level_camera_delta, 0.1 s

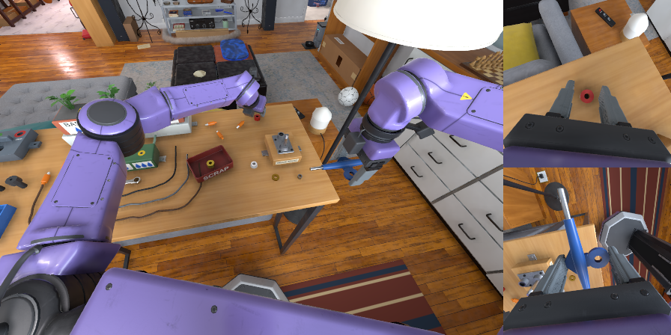R 248 376 267, 0 100 0, 18 0 -98, 70. L 30 477 610, 23 80 55, 92 0 -38, 43. Base. Head 10 54. Camera 516, 2 82 57, 100 -2 0

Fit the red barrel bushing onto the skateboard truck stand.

R500500500500500500490 L502519496500500500500 B500500500
